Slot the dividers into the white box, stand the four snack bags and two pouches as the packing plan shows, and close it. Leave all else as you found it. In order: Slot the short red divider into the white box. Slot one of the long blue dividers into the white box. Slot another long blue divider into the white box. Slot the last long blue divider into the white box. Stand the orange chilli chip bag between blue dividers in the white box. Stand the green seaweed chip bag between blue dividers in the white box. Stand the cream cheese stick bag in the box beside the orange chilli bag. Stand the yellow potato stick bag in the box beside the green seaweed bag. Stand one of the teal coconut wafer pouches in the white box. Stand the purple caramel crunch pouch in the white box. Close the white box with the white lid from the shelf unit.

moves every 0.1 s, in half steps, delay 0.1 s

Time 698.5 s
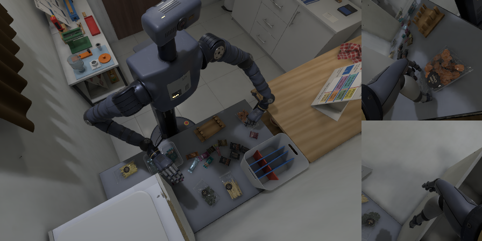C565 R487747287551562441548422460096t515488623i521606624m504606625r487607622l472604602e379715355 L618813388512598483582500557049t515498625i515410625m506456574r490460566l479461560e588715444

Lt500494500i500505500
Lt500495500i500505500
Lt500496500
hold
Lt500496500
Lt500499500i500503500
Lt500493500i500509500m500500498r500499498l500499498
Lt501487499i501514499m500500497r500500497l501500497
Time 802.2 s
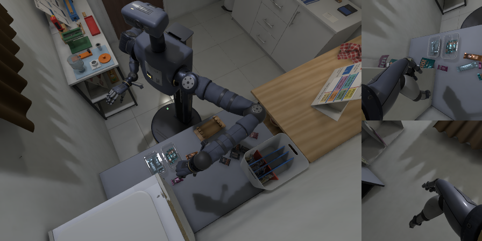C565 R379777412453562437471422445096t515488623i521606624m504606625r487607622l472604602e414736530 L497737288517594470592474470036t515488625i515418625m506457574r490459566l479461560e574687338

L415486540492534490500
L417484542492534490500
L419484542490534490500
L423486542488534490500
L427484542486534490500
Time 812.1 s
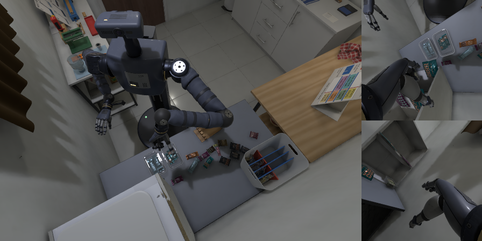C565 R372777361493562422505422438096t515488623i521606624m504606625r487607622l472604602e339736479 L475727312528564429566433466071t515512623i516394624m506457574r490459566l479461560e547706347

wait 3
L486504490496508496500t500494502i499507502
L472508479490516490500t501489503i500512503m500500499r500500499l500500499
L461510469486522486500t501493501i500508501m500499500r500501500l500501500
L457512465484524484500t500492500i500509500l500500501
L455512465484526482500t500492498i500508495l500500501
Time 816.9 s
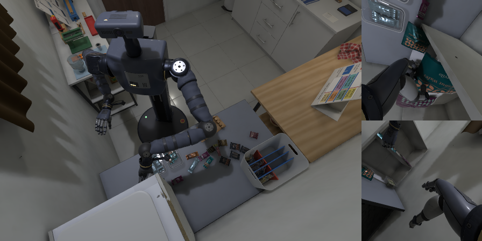C565 R372777361493562422505422438096t515488623i521606624m504606625r487607622l472604602e339736479 L452743264494515401508402484016t517475606i517432608m506457574r490460566l479461559e526711335

Li500505500
Lt500498500
Lt501497500i501505500
Lt501497500i501505500
Lt500496500i500505500
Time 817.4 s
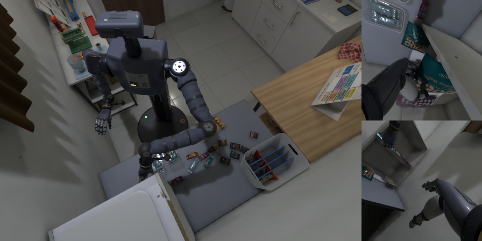C565 R372777361493562422505422438096t515488623i521606624m504606625r487607622l472604602e339736479 L452743264494515401508402484009t518471607i518438608m506457574r490460566l479461559e526711335

Lt500496500i501505500
Lt500496500i500499500
Lt500497500i500498500
Lt500497500
Lt500497500
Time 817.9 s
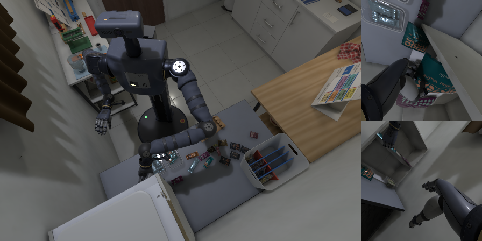C565 R372777361493562422505422438096t515488623i521606624m504606625r487607622l472604602e339736479 L452743264494515401508402484002t518466607i518440608m506457574r490460566l479461559e526711335

Lt500497500
Lt500497500
hold
Lt500498500
hold
Lt500498500
Lt500497499
Lt500497499
Lt500496500
Lt500499500
Lt500498498i500503499
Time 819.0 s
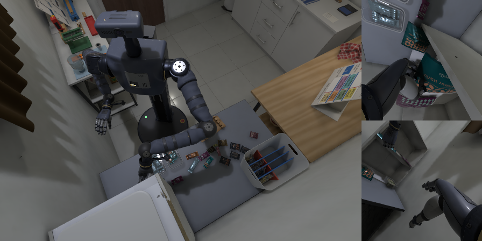C565 R372777361493562422505422438096t515488623i521606624m504606625r487607622l472604602e339736479 L452743264494515401508402485000t517459607i518439608m506457574r490460566l479461559e526711335

Lt501495496i501507497m500500497r500500497l500500498
Lt501492494i501509495l501500497
Li501507497m500500497r500500497
Lm500500497r500500497l501499497
Lm500500497r500500497
L500502500m500500497l500500498
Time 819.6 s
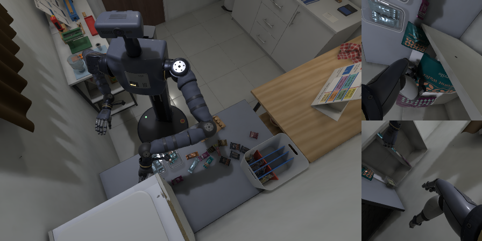C565 R372777361493562422505422438096t515488623i521606624m504606625r487607622l472604602e339736479 L452743264494515401508402484000t517460606i519443606m507456569r490460562l479460556e526711335

Lt502494497i501503499m500500497r500500497l500500498
Lt502493496i501504498m500500497l500500498
L500500500t502492496i501505498m500500497r500499497l500499498
L500496502502500500500t502491495i501506498m500500497l500499498
L498490504504500502500m500499498
L496484506506500504500t502492496i500504499r500499499l500499499
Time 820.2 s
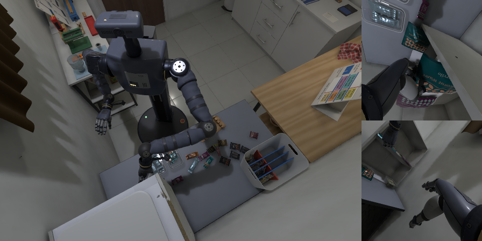C565 R372777361493562422505422438096t515488623i521606624m504606625r487607622l472604602e339736479 L452742265494516402508402483000t516460607i519444606m507456564r490459557l478459552e526710335

L494474510512500506500t502494497i500502499m500499499l500499499
L492466516516500508500t502495498i500501500r499498499l500499500
L490456518520500512500m500500501r499499500
L488450520524500514500i500502500
L488444520526500513500t502495497i500503499
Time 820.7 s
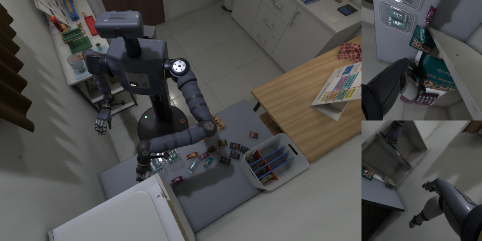C565 R372777361493562422505422438096t515488623i521606624m504606625r487607622l472604602e339736479 L450734268492529405515406470000t517459607i519443607m507455563r490458556l478458551e526705334

L486440522528500513500t501496497
L488438520530500515500
L490436520530498515500t500496498
L492440520530496515500
L492442522530494517500
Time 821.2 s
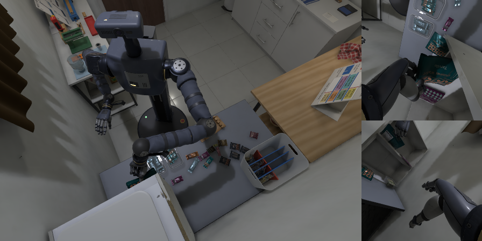C565 R372777361493562422505422438096t515488623i521606624m504606625r487607622l472604602e339736479 L447721274488550414526419448000t518459606i518443607m507455564r490458557l478458551e524699332

L494448524530492517500l501501501
L499454526528488517500
L503462528524484518500t501495497i501505498l501500500
L509470532522480516500t501494496i501506497m500500499
L517480536520478516500t501493496r500499499l500499499e526494509
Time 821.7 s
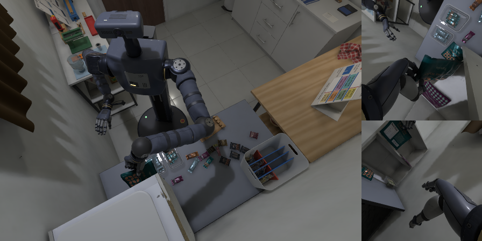C565 R372777361493562422504422438096t515488623i521606624m504606625r487607622l472604602e339736479 L446708282485570430546442432000t517459606i518442608m507455564r490458557l479459552e522694331

L525488538518474516500t501492495i501507496e538500515
L533494537514472516500t502491495i502508496e544512519
L541498537512470514500
L547502537510468514500
L551504537508466514500
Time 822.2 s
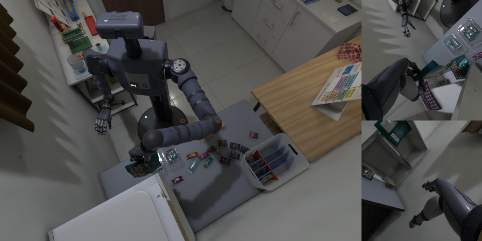C565 R372777361493562422505422438096t515488623i521606624m504606625r487607622l472604602e339737479 L454706291491577437567458439000t517459606i519442608m507455563r490457556l478458551e531696335

L553506537508466512500
L555506537508466512500
L557508535508464512500
L559508535506464512500
L563508533506466512500
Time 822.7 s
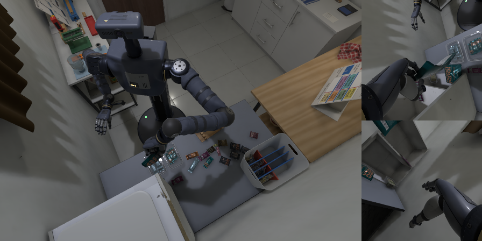C565 R372777361493562422505422438096t515488623i521606624m504606625r487607622l472604602e339737479 L470708302502582442589472464000t517459606i520442608m507455563r490457556l478458551e551700350

L565508531506466510500
L571508529504466510500
L575506524502464510500e562484589
L580506522502464508500
L586508520500464508500
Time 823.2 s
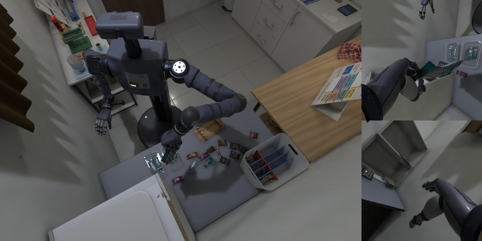C565 R372777360493562422505422438096t515488623i521606624m504606625r487607622l472604602e339736479 L487710309511584447598482491000t516459606i520442608m507455563r490457556l478458551e564699367

L592508516500464506500
L594506514500464506500
L596506512498464506500
L598508512498462504500
L600508512498462504500
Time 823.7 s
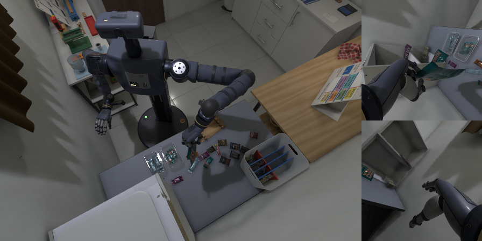C565 R372777360493562422505422438096t515488623i521606624m504606625r487607622l472604602e339736479 L512712314523585452596488525000t516459606i520443608m507455563r490457556l478458551e575690396

L600508512498464506500
L600508512496464506500
L600506510496462504500
L600506510498462504500e489482558
L598508508498462504500e491490548
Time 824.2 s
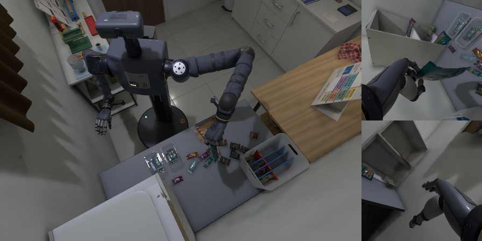C565 R372777361493562422505422438096t515488623i521606624m504606625r487607622l472604602e339736479 L543714318535585461580494559000t515459606i520443607m507455563r490457556l478458551e574678423

L598508508496462504500
L596508506496464502500
L592508504498464502500
L590506502498462502500
L586506500496462502500
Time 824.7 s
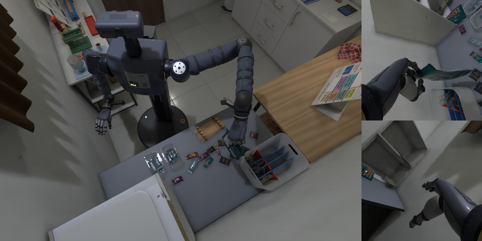C565 R372777361493562422505422438096t515488623i521606624m504606625r487607622l472604602e339736479 L569717320543586473556499583000t515459606i520443607m507455563r490457556l478458551e572675430

L582508496496462502500
L580508494496462500500
L576508492496464498500
L572506491496464498500
L572506489496462500500
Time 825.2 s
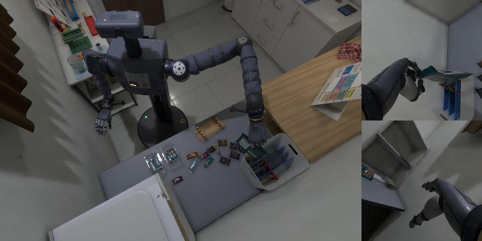C565 R372777361493562422505422438096t515488623i521606624m504606625r487607622l472604602e339736479 L591719319549586486524502597000t514459606i520443607m507455563r490457556l478458551e572673427

L572506487496462500500
L570508487498462498500
L570508487498462498500e511522460
L570508489496462498500
L570506489496464498500
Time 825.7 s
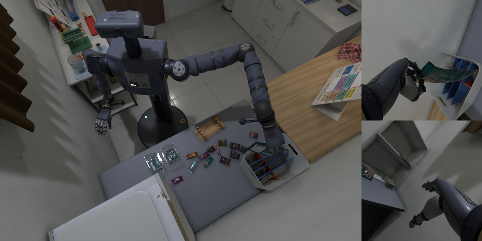C565 R372777361493562422505422438096t515488623i521606624m504606625r487607622l472604602e339736479 L608721317551586500492504600000t516459607i520444606m507455563r490457556l478458551e574676420

L570508489498464498500
L570508487498462498500
L572508485496462498500
L570506487496464498500
L566506489498466498500
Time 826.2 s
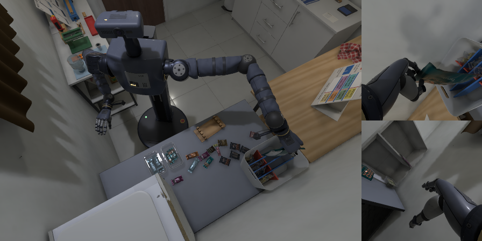C565 R372777361493562422505422438096t515488623i521606624m504606625r487607622l472604602e339736479 L630724314549586516456508589000t516459607i520444606m507455563r490457556l478458551e576685404

L560504489498468498500
L552504489498472498500
L542504491498478498500
L530502495498484498500
L520500498500490498500
